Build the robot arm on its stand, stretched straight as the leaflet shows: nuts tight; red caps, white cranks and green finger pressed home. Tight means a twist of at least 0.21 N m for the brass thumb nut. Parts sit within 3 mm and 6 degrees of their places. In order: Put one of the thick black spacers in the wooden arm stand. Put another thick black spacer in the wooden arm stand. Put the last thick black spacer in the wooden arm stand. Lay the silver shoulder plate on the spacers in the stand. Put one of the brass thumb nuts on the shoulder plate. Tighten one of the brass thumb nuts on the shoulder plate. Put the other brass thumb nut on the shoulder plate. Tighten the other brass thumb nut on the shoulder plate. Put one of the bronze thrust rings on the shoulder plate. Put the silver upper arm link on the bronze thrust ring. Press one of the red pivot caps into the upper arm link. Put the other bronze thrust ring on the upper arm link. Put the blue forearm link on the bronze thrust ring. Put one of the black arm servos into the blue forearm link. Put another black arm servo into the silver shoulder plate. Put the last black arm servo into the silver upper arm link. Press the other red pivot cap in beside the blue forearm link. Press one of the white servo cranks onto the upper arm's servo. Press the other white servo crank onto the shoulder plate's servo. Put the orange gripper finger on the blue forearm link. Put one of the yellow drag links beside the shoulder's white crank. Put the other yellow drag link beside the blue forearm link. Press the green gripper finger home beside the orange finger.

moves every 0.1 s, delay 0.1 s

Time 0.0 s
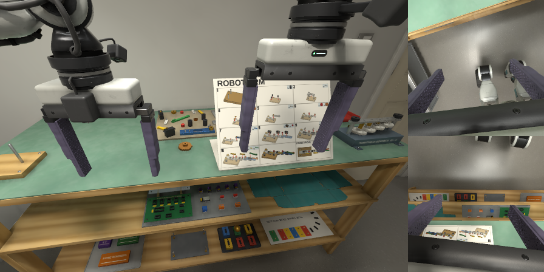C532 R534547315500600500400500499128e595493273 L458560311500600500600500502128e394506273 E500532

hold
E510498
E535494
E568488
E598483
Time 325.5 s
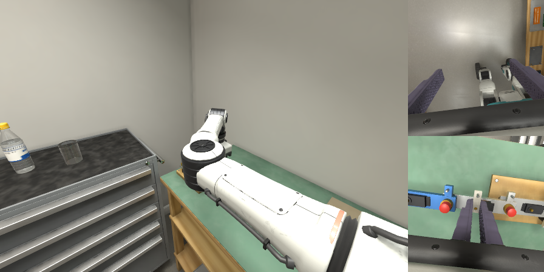C525 R508617397498600502437497577013e499549321 L414564264500600500576500565128e390509194 E460525

R500507500500500500510
R500505500500500500509
hold
hold
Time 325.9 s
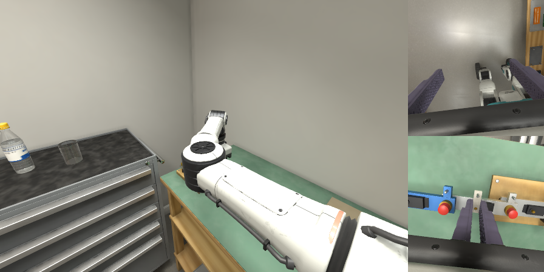C525 R508619397498600502437497577013e499550321 L414564264500600500576500565128e390509194 E460525

hold
hold
R500499500
R500493500
R501485500500502500500
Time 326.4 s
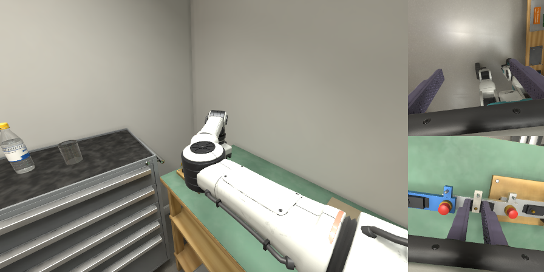C525 R508619397498600502437497577022e499550321 L414564264500600500576500565128e390509194 E460525

R507478497500509500500
R515475494499517500500
R523479493499526500500
R529487492499532500500
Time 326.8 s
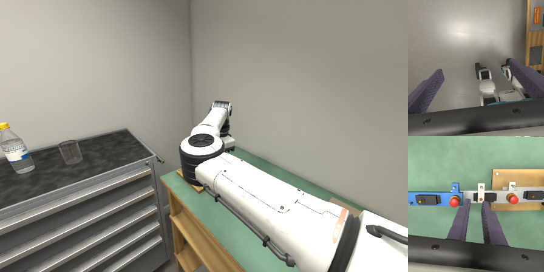C525 R513609396498600502452497588022e498546321 L414564265500600500576500565128e390509195 E460525

R530493492499533501500
R530495491499533501506
R530498490499533500500
R530501491499533500500
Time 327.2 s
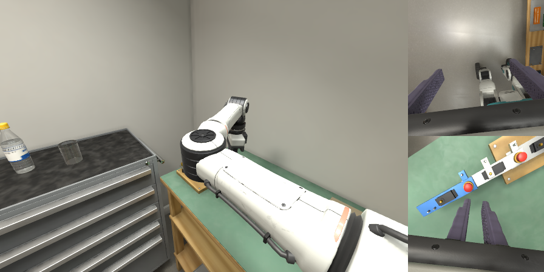C525 R526606392498600502501498600025e498544322 L414564264500600500576500565128e390509194 E460525

R530504491499534500500
R530505491499534500500
R530504491499533500500
R529504491499533500500
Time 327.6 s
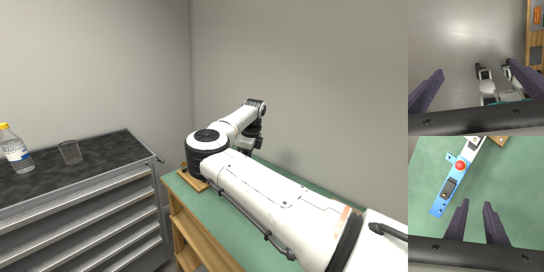C525 R539607388498600502550499586028e500544323 L414564264500600500576500565128e390509194 E460525

R530504491499533500500
R530504491499533500500
R529504491499533500500
R529504491499533500500
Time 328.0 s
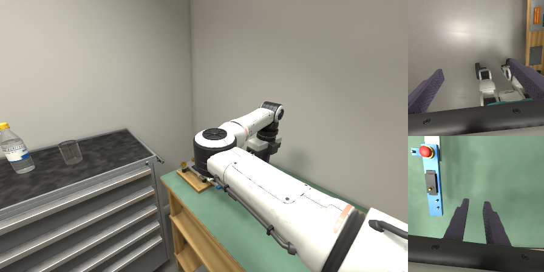C525 R552609384498600501586501551028e504545326 L414564264500600500576500565128e390509194 E460525

R530504491499534500500
R530504491499534500500
R530504491500533500500
R530504491500533500500
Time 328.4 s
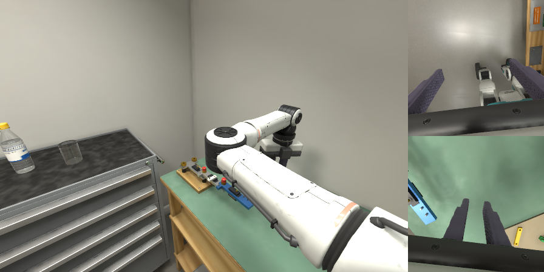C525 R565611381498600501600502502028e510546330 L414564264500600500576500565128e390509194 E460525

R529504491499533500500
R530504491499533500500
R530504491500534500500
R529504491500534500500
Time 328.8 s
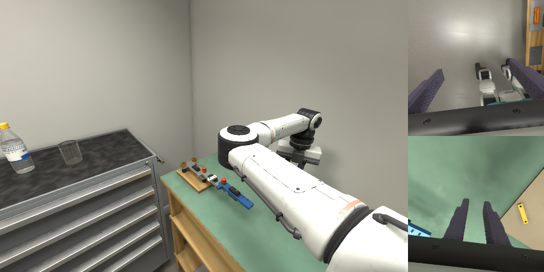C525 R579612377498600501588502453028e517546333 L414564264500600500576500565128e390509194 E460525

R529504491499533500500
R530504491499533500500
R530504491499533500500
R530504491500533499500
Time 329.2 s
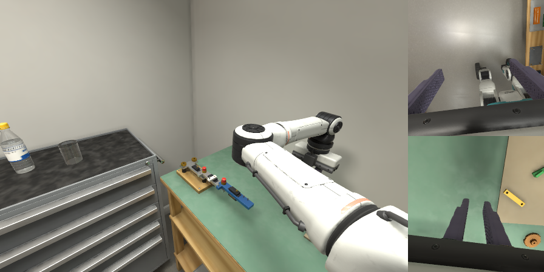C525 R592614373498600501553501415028e526546336 L414564264500600500576500565128e390509194 E460525

R530504491500534499500
R530504491499534500500
R530504491499533500500
R530504491500533500500e525504503
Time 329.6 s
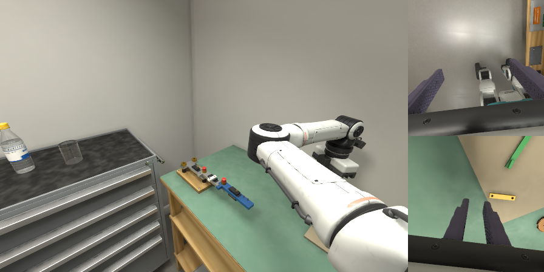C525 R605616369499600500505500400028e536547339 L414564264500600500576500565128e390509194 E460525

R529504491500533500500e524505501
R529504491500533500500
R530504492500534499500
R530504491500534499500
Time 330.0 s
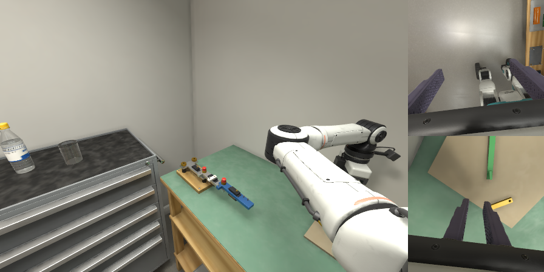C525 R618618366499600501455500411028e547548340 L414564265500600500576500565128e390509194 E460525

R530504491500533500500
R530504491500533500500
R530504491500534500500
R529504491500534500500
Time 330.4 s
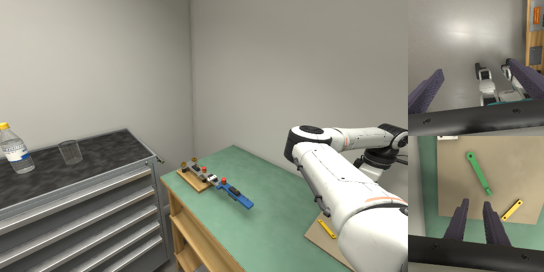C525 R631620362499600501417500444028e559548339 L414564264500600500576500565128e390509194 E460525

R530503491500533500500
R530504491500533499500
R530504491500534499500
R529504492500534500500
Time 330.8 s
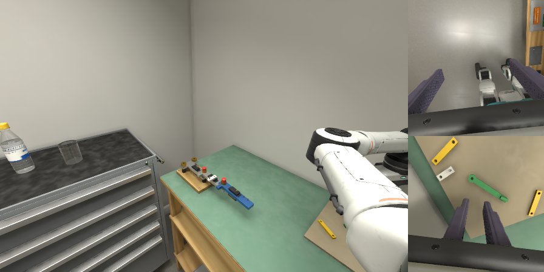C525 R643621358499600500401499486028e571549337 L414564264500600500576500565128e390509194 E460525

R529505491500533500500
R529506491500533500500
R527506492500530499500
R524508493500526499500
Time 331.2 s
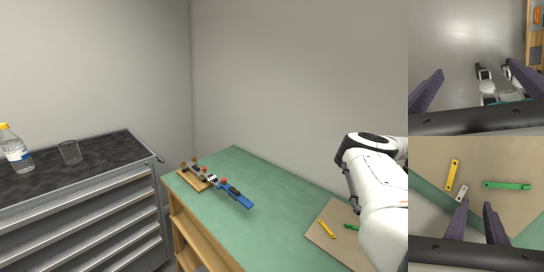C525 R657624354499600500409499541028e585549331 L414564264500600500576500565128e390509194 E460525

R519511495500521500500
R515512496500516500500
R508511498501510499500
R502509500
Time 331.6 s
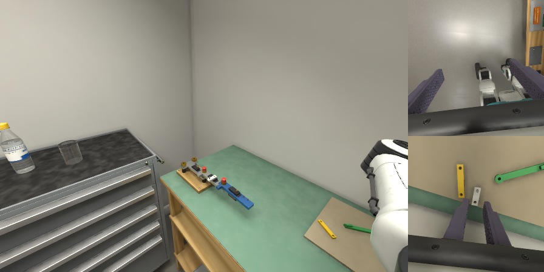C525 R665628352500600500425500566028e596550324 L414564265500600500576500565128e389509194 E460525

R500506501
hold
hold
hold
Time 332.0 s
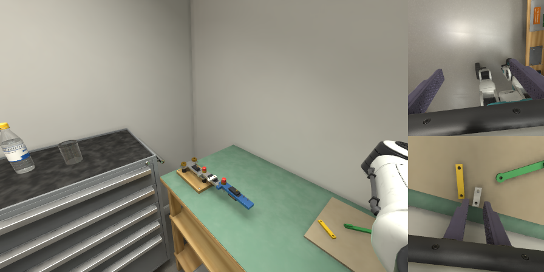C525 R665631352500600501426500567028e596551324 L414564264500600500576500565128e390509194 E460525

R499505500500500500493
R499511500
R500514500
R501514500
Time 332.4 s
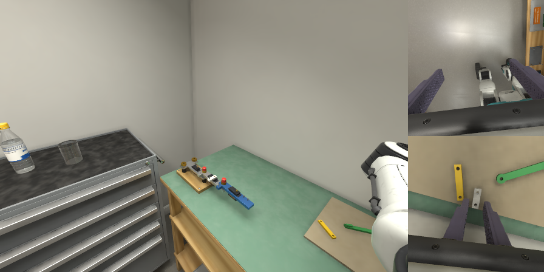C525 R665634352500600501426500567028e597551323 L414564264500600500576500565128e390509194 E460525

R500511500
R500507501
R500504501
R500501500
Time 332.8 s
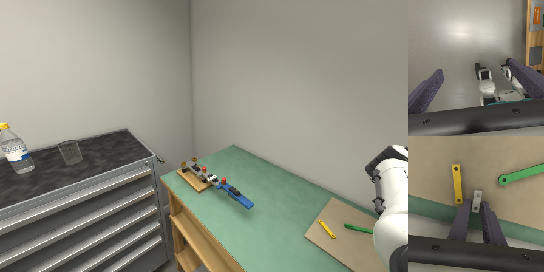C525 R665638352500600501425500567021e598553322 L414564264500600500576500565128e390509194 E460525

hold
R500500500500500500479
R500500500
hold
hold
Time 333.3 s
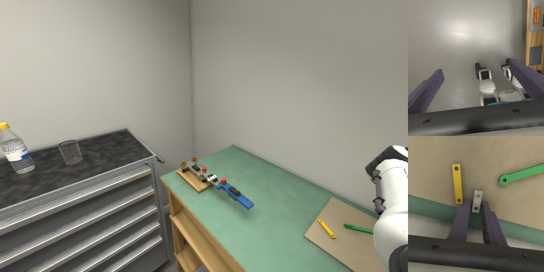C525 R665638352500600500426500567021e598553322 L414564264500600500576500565128e390509194 E460525

hold
hold
hold
R500496500
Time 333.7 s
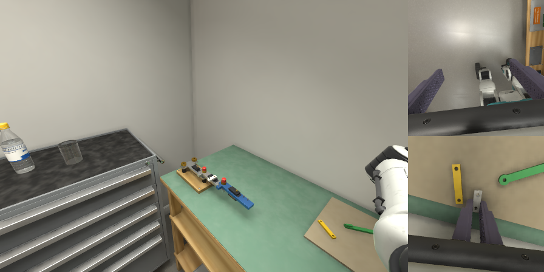C525 R665638352500600500426500567013e598553322 L414564264500600500576500565128e390509194 E460525

R500492500
R500487500
R500483500
R499485500
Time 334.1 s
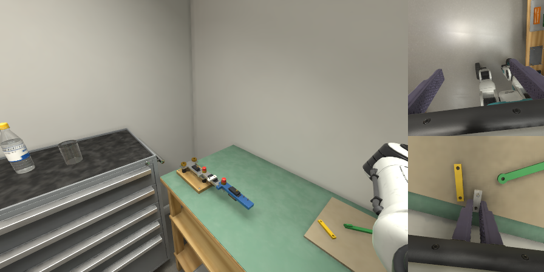C525 R665634352501600501426500567013e597552323 L414564264500600500576500565128e390509194 E460525

R500491500
R500496500
hold
hold
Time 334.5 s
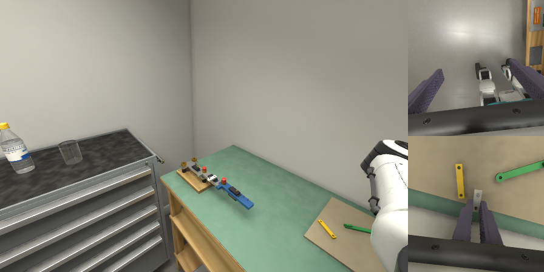C525 R665630352500600500426500567013e596550324 L414564264500600500576500565128e390509194 E460525

B502500500
B509500500
B523500500
R499500501499500500500 B538500500
B549500500
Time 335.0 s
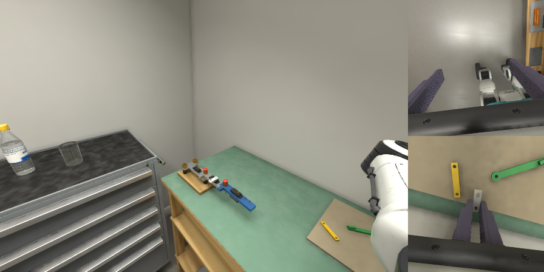C525 R665630353500600501426499567013e595550325 L414563265500600500576500565128e389509195 E460525

B553500500
B549500500
B540500500
B525500500
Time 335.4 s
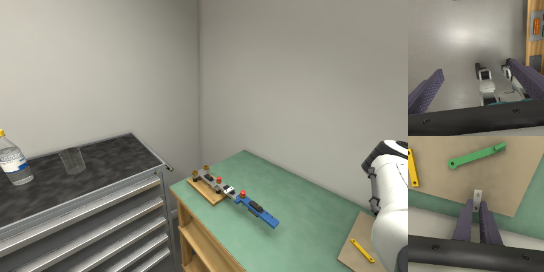C525 R665630352500600500425501567013e597550323 L414564264500600500576500565128e390509194 E460525

B509500500
hold
R501500498501500501500
R500500500
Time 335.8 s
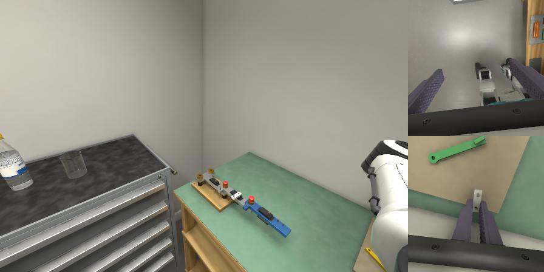C525 R665630352500600500426501567013e596550324 L414564264500600500576500565128e390509195 E460525

hold
hold
hold
R498492500500497500500
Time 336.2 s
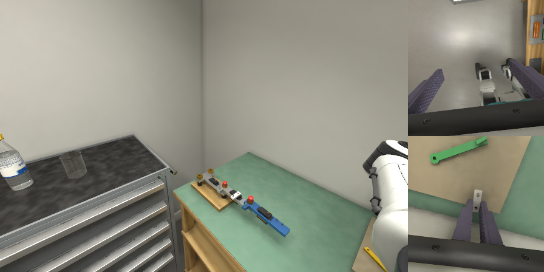C525 R665630352500600500425500567013e597550323 L414564264500600500576500565128e390509194 E460525

R494485502500493500500
R485485505500485500500
R478488507500476500500
R473490508500469500500
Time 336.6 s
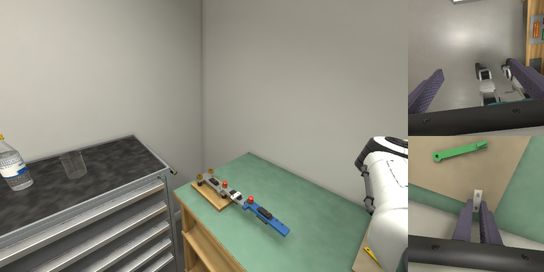C525 R662625353500600500418500557013e592549327 L414564265500600500576500565128e390509195 E460525

R470493509499466500500
R469495509499466500500
R469496509499466501500
R470497508499465501500
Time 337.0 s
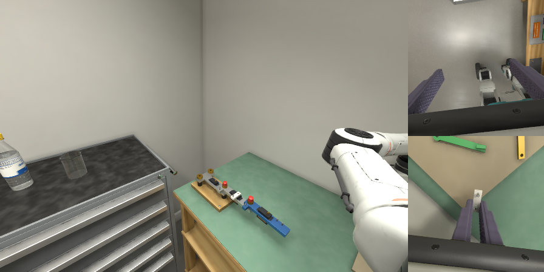C525 R649622357500600500401500512013e578547335 L414564264500600500576500565128e390509194 E460525

R470497509500465500500
R470497509500465500500e471500508
R469497509499465500500e471502506
R470497509499465500500e472500505
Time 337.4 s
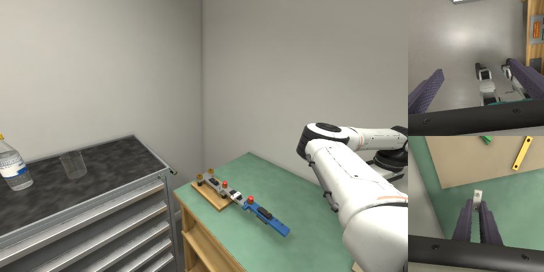C525 R636620361500600500409500460013e564546339 L414564264500600500576500565128e390509194 E460525

R470497509500466501500e472498503
R470496509500466501500
R469496509500465500500
R469497509499465500500
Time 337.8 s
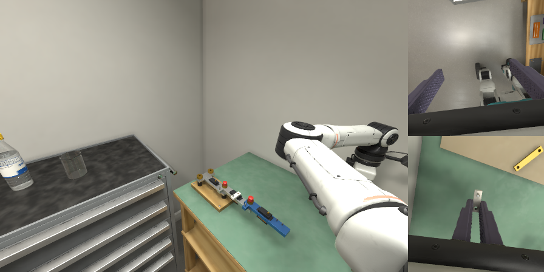C525 R623619365500600500441500419013e552546340 L414564265500600500576500565128e390509194 E460525

R469497509499465500500
R470497509500466501500
R470497509500466501500
R470497509500465500500
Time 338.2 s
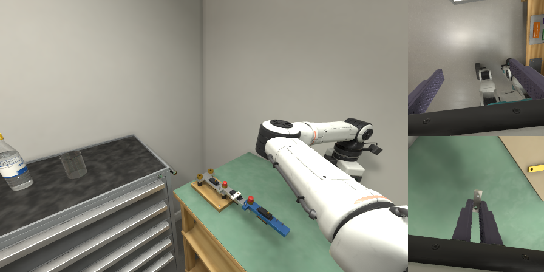C525 R609617368500600500491500400013e540545340 L414564264500600500576500565128e390509194 E460525

R470496509500465500500
R470496509500466500500
R470497509500466501500
R470497509499466501500
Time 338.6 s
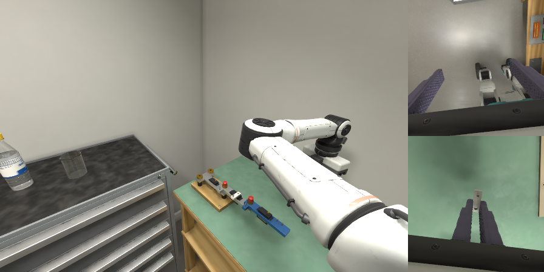C525 R596616372501600500542500409013e529543337 L414564264500600500576500565128e390509194 E460525

R469497510499465500500e479500493
R469497510500465500500e477502492
R470496509500466500500
R471496509500466501500
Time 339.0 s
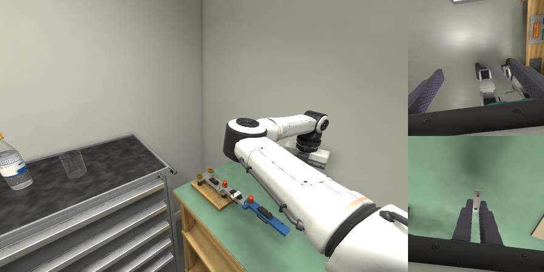C525 R582614376501600499582499443013e519543334 L414563264500600500576500565128e390509194 E460525

R470497509500465501500
R469497509500465501500
R469497509500466500500
R470497509500466500500
